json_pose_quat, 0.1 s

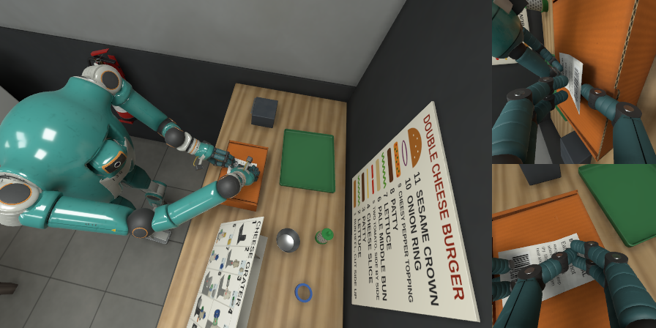R 629 113 102, 20 67 -71, 96 -28 0, 0, tips 0 -4 145, 12 4 147, -12 4 144. L 540 112 112, 84 1 -53, -53 1 -84, 15, tips 0 17 146, 12 -15 146, -12 -15 147. Base. Camera 679 -311 959, -8 46 -89, 98 21 3
{"right": {"position": [0.629, 0.113, 0.102], "rotation": [0.226, -0.741, -0.555, -0.303], "gripper": 0.000, "thumb": [0.000, -0.004, 0.145], "index": [0.012, 0.004, 0.147], "middle": [-0.012, 0.004, 0.144]}, "left": {"position": [0.540, 0.112, 0.112], "rotation": [0.345, -0.617, 0.622, -0.337], "gripper": 0.015, "thumb": [0.000, 0.017, 0.146], "index": [0.012, -0.015, 0.146], "middle": [-0.012, -0.015, 0.147]}, "base": [0.000, 0.000, 0.000]}

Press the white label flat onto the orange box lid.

{"right": {"position": [0.629, 0.113, 0.097], "rotation": [0.226, -0.743, -0.554, -0.300], "thumb": [0.000, -0.003, 0.144], "index": [0.012, 0.002, 0.146], "middle": [-0.012, 0.006, 0.146]}, "left": {"position": [0.537, 0.112, 0.112], "rotation": [0.345, -0.617, 0.623, -0.336], "gripper": 0.014, "thumb": [0.000, 0.016, 0.145]}}
